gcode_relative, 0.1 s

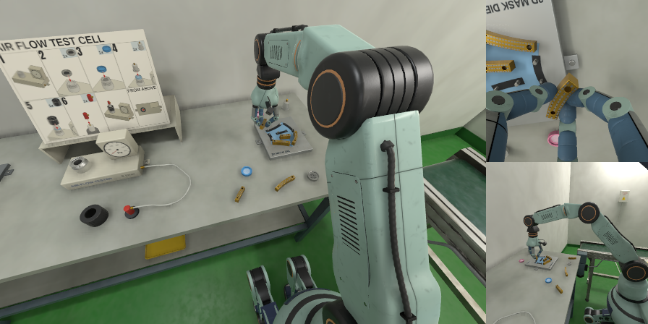R 569 -9 918, 0 0 -100, 63 78 0, 6, tips 0 -20 146, 6 4 146, -5 4 146. Base. Head -14 52. Camera 63 192 1364, 60 -15 -79, -24 -97 0

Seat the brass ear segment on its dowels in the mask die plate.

G91 G1 X-2.1 Y-8.2 Z-4.3 A0.1 B-0.1 C8.4 S3.9
